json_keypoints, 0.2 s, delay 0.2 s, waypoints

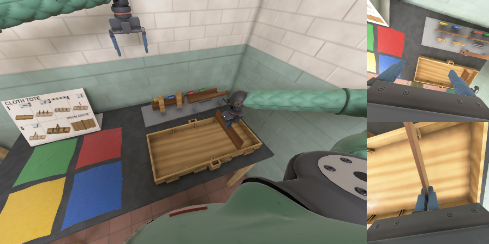R 499 -461 124, 0 1 -100, -2 -100 -1, 5. L 796 -27 508, 0 0 -100, 0 -100 0, 110. Base. Head -20 48. Camera 137 -32 713, 62 -23 -75, -34 -94 0
{"right": {"points": [499.6, -461.3, 244.4, 499.4, -447.9, 124.5, 499.0, -473.2, 124.4]}, "left": {"points": [796.5, -27.3, 628.3, 796.3, -92.0, 508.1, 796.2, 38.0, 508.4]}, "base": [0.0, 0.0, 0.000], "head": [-0.350, 0.837]}

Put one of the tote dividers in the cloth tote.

{"right": {"points": [499.3, -461.4, 230.1, 499.1, -450.8, 110.1, 498.9, -470.8, 110.1]}, "left": {"points": [796.3, -27.6, 627.9, 796.2, -92.4, 507.9, 796.1, 37.6, 508.0]}, "base": [0.1, 0.0, 0.000]}
